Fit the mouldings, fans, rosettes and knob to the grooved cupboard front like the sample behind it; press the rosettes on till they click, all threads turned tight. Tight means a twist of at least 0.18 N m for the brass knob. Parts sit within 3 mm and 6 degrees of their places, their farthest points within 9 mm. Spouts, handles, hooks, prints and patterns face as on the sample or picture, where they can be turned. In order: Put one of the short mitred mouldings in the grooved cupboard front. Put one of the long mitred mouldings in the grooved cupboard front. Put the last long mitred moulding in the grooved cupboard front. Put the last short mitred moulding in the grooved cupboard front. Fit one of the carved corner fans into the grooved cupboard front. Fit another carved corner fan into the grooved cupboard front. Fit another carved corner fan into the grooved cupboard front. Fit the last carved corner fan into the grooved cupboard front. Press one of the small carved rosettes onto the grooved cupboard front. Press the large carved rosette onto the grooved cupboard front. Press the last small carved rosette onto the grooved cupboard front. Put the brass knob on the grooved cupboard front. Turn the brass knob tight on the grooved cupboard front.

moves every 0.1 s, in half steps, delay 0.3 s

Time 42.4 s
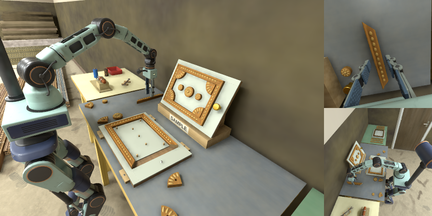C529 R483631537499600499440500580047e429518481

hold
hold
hold
hold
R500500500500500500471
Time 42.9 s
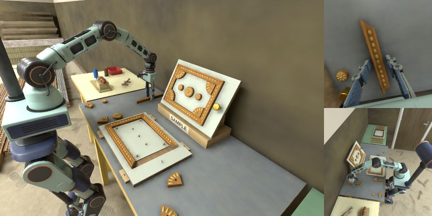C529 R483636537499600500440500580047e430521482

hold
hold
hold
hold
hold
hold
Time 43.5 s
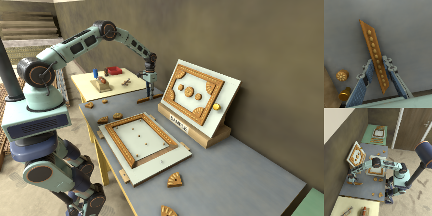C529 R483636537499600500440499580029e430521482

hold
R500488500
R500468500
R497446492
R489432475
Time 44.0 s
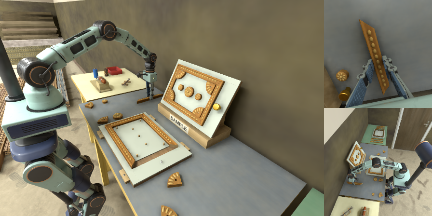C529 R483635537499600500440499580028e430521482

R479436449
R464454419
R452474396497502501500
R448488390
R449498388
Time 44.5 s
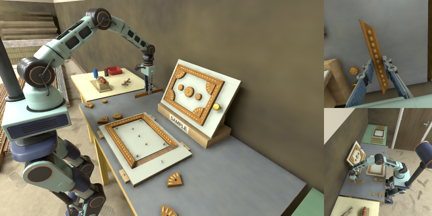C529 R480621529500600501440499580028e427508477

R451502389
R454502386
R459500384497502501500
R473500383
R487502381
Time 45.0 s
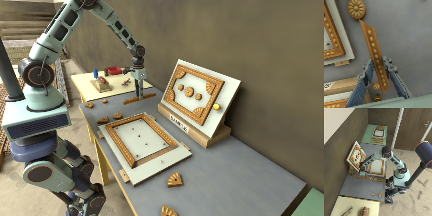C529 R467619499500600500441500581028e418488461

R505502380
R522500381499502502500
R535500384
R545500387497502501500
R548498390
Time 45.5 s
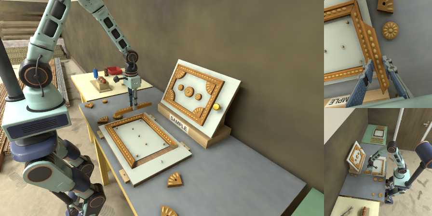C529 R463619466500600500442500581028e414479445

R551498389
R552500387
R549500388498502499500
R549500388
R551500389
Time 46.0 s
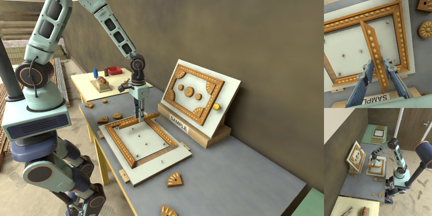C529 R476619435499600500443499582028e421479431

R551500389
R551502389498502499500
R543508401
R535516419
R523520447
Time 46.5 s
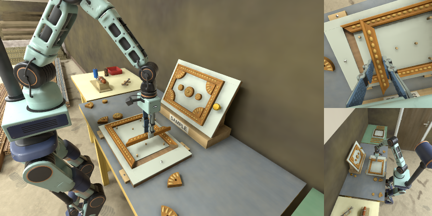C529 R490619405499600500444499583028e430484418

R511522474
R504516495
R501508503
hold
hold
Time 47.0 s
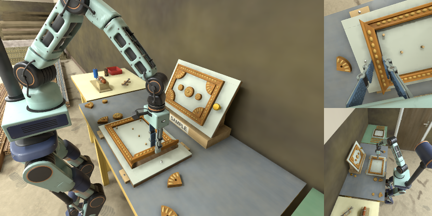C529 R497624389499600499444500583028e437492409

hold
R499502502
R499508502
R501518503502500501500
R501524503
R500522500
R500516500
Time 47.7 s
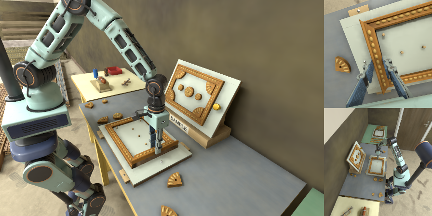C529 R497625390499600499444500583028e438492409

R500510500
R500506500
hold
hold
R498504499501502498500
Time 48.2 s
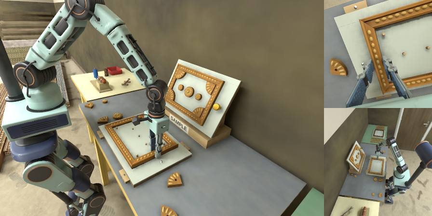C529 R497630390499600500444499583028e440495408

R498508499
R498514499
R498518499
R497522501
R497520501
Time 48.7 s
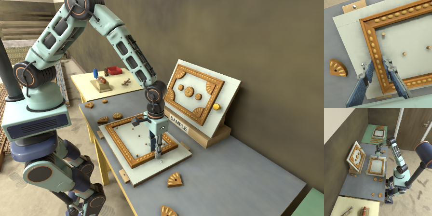C529 R497631390500600500445500583028e440495408

hold
hold
R497512501
R498506499
R498504499
hold
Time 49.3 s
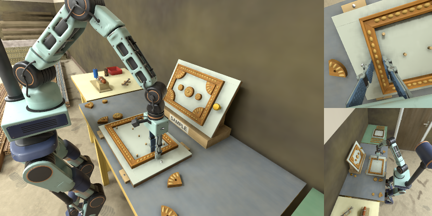C529 R497632390500600500445500583028e441496407

hold
R500500500500500500500
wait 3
R500500500500500500540
R500500500500500500540
R500500500500500500540
R500500500500500500532
hold
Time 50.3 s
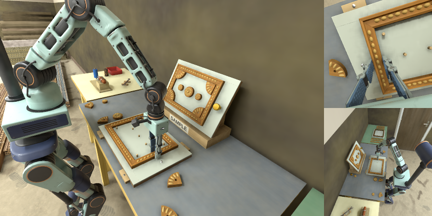C529 R497632390500600500445500583031e441496407

hold
R501494498
R499478497
R500462489500506500500
R504454467500518500500
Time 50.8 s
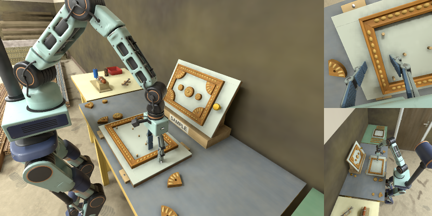C529 R497632390500600500445500583072e441496407

R510458437500534500500
R516474409500548500500
R518490394499558502500
R519498388500564500500
R520502389500564500500
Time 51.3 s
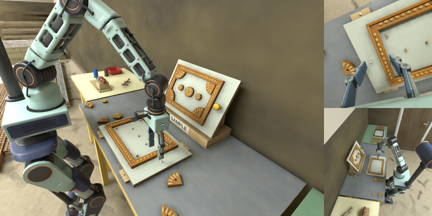C529 R498623383500600500457500590073e437492406

R519502386498564499500
R520504389498564499500
R519504386498564499500
R518506394498560499500
R514508412498554499500
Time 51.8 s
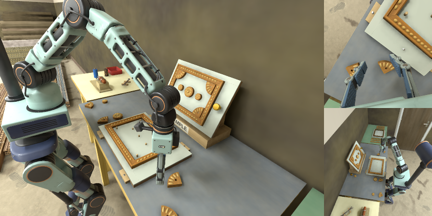C529 R503622353499600500514500599073e444503396

R511510439499542497500
R507514464499528497500
R504512486498516499500
R502506495
hold
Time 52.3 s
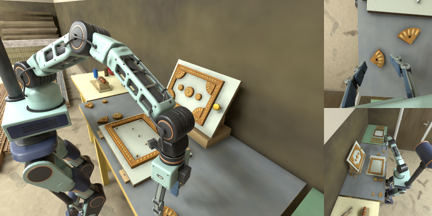C529 R508623327499600500562501578073e449519383

hold
R500500500500500500500
R499500502
R499506502
R500522500500502500500
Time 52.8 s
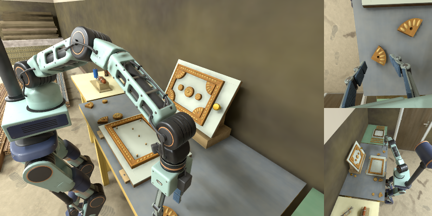C529 R508625325499600499568501573073e449522382

R500538500
R502544501501502498500
R502536501
R500522500
R500512500
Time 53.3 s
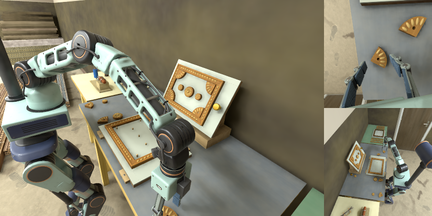C529 R508631326499600500569501573073e450524382

R500506500
hold
hold
R500500500500500500471
hold
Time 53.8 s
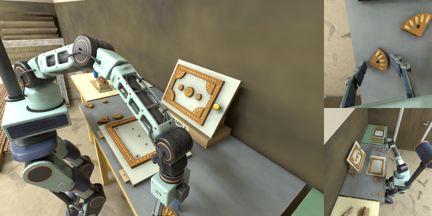C529 R508635326500600500569500572073e451527381

hold
hold
hold
hold
R500498500
R500482500
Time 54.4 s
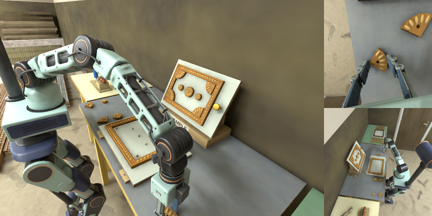C529 R508635326500600500569500572053e451527381

R499460502
R491440516500496500500
R483432534499490502500
R469442565499482502500
R455464594501476503500
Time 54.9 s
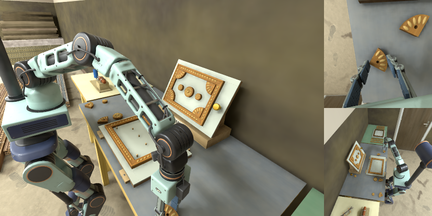C529 R508631326500600500569500572053e450524382

R445484611502472501500
R442494617501472503500
R443500615501474503500
R445502616501474503500
R443504615501472503500
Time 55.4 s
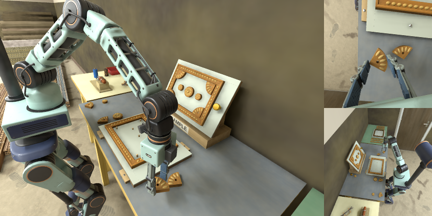C529 R498619345501600499555500584053e442501395

R445506611501472503500
R451512596501476503500
R463518575502480501500
R479522543502486501500
R490524518502490501500
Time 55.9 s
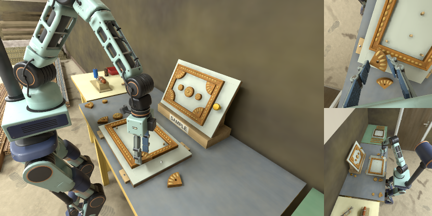C529 R483619376500600499531501595053e431486410

R498516505
R500506500
hold
hold
R503506499
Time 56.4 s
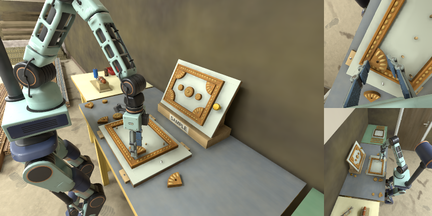C529 R477625387499600500520501598053e429485413

R502514501502500501500
R500514500
R500512500
R500512500
R500512500
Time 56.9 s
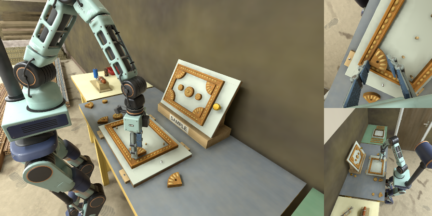C529 R477627387499600500520500598053e431486412

R500512500
hold
hold
R500500500
hold
hold
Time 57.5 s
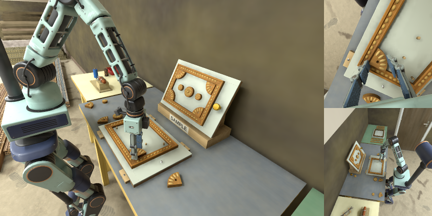C529 R477628387499600500520500598053e432487412

hold
R500500500500500500510
R500500500500500500509
hold
hold
R500496500
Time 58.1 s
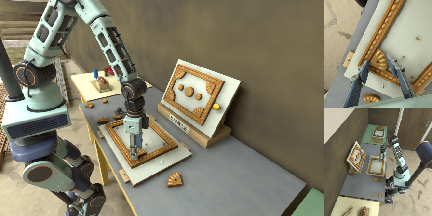C529 R477628387499600500520500598053e432486412

R500486500
R502480510
R506488536
R508498552
R507506543
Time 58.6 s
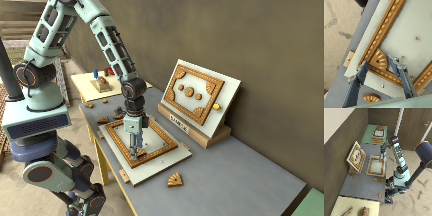C529 R477627387499600500520500598062e431486412

R505512524
R502522510500500500500
R501524503
R499522502
R499522502
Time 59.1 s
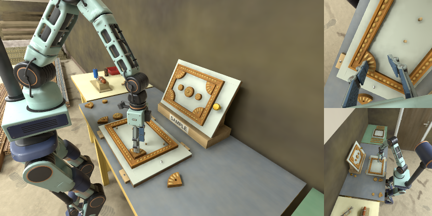C529 R479626396499600500520500598062e431485417

R500522504
hold
hold
hold
R499500502503500499500
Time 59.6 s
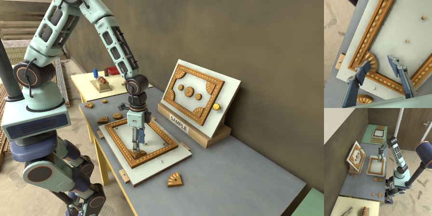C529 R479628396499600498520502598061e432487418

R500488500500500500500
R499482497
R499484497500500500500
R499492497
hold
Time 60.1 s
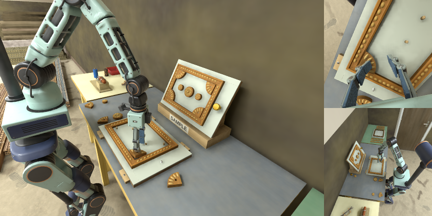C529 R479628397499600498520502598060e432486418

hold
R498500484500500500460
R494502469502500501460
R492502464503500499460
R493502466503500499460
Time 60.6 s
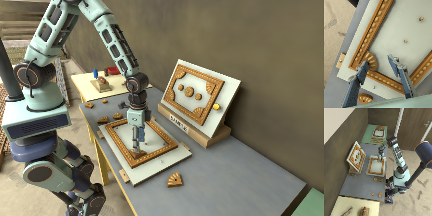C529 R479626396499600498520502598062e431485418

R494504473502500501465
R496504479
R499506488
R499512497
R500518500
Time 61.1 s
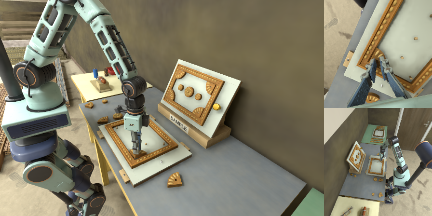C529 R477627388499600500520500598007e431486413

R499526502
R499528506
R499528506
R498524505
hold
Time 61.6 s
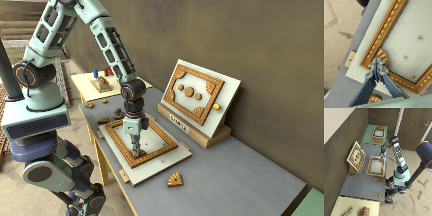C529 R477629386499600500520500598000e432487411

hold
R498504505500500500540
R501484503500498500540
R520464489500486500540
R541454472500472500540
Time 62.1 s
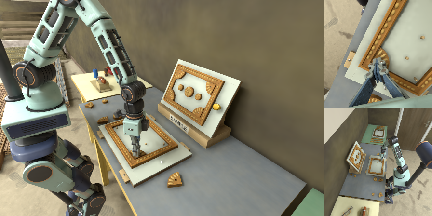C529 R477630386499600500520501598000e433488411

R563468456500454500540
R581484444500440500540
R588494438500436500527
R587500440500434500500
R586504439500434500500
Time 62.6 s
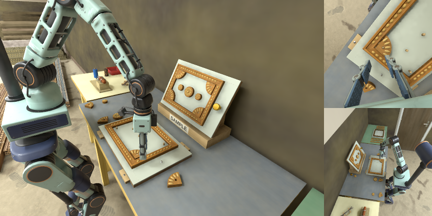C529 R487622379499600500493500600046e432487408

R586506439499436497500
R572508451499444497500
R555510463499452497500
R534514478499466497500
R518514488499480497500
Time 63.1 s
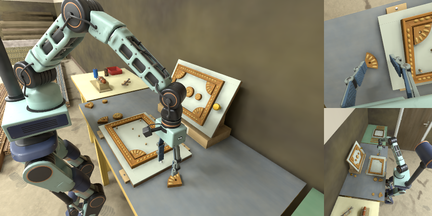C529 R511623363499600500437499578073e443503394

R506508496498490499500
hold
hold
hold
R501518503503498499500
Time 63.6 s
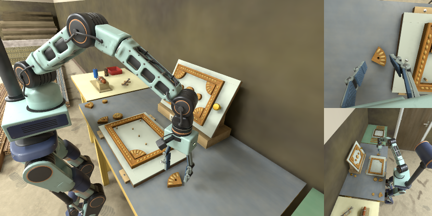C529 R517625359499600499420500561073e447512389

R500536504503496499500
R501542503
R501536503500498500500
R500526500
R501516498
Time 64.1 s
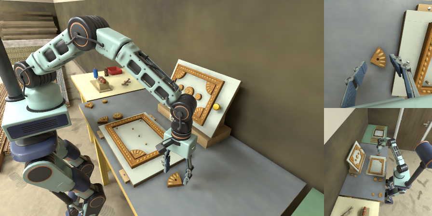C529 R517630359499600500420499559073e448514388

hold
hold
hold
R499500502500500500471
hold
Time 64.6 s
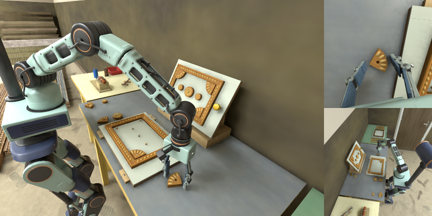C529 R517635359499600500419499559073e449517387

hold
hold
hold
hold
R500496500
R500480500
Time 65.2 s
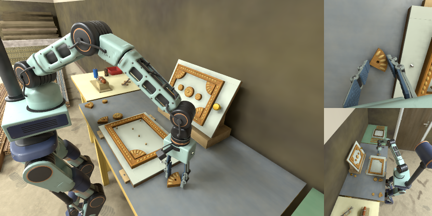C529 R517635360499600500419499559053e449517387

R499460502
R496442514500494500500
R494434534500488500500
R485446568499482502500
R478466595499478502500
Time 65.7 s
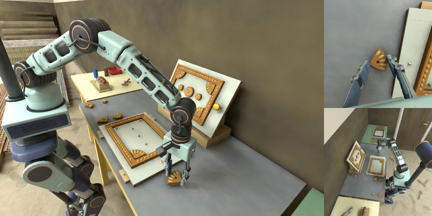C529 R517633360499600500419499559053e448514388

R477484608499474502500
R475496611499474502500
R474504613502474501500
R477508608502476501500
R480514590500478500500
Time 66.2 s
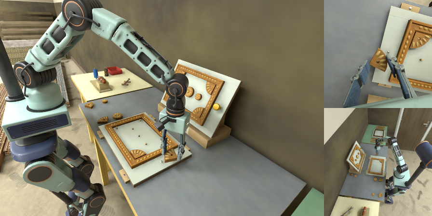C529 R513619379500600499410500544053e442500398

R485520568499482502500
R492522538502486501500
R496522514502492501500
hold
R500504500
